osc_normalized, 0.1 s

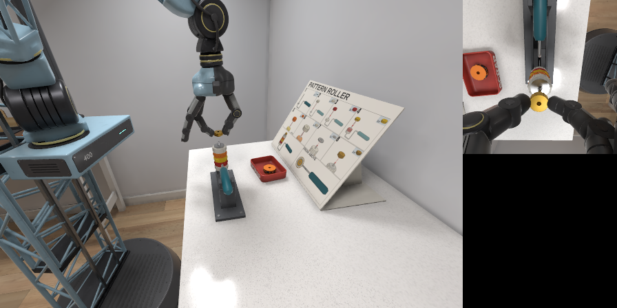R 567 3 182, 0 0 -100, -99 -16 0, 21, tips 0 -25 176, 30 96 176, 0 20 177, -30 95 176. Base. Camera 649 -580 404, -7 88 -47, 100 5 -6

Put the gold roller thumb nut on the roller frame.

[-0.003, -0.002, -0.033, 0.000, 0.000, 0.000, 0.91, 0.000, 0.000, 0.000, 0.000, 0.000, 0.000, 0.000, 0.000, 0.000, 0.000, 0.000, 0.000, 0.000, 0.000, 0.000]
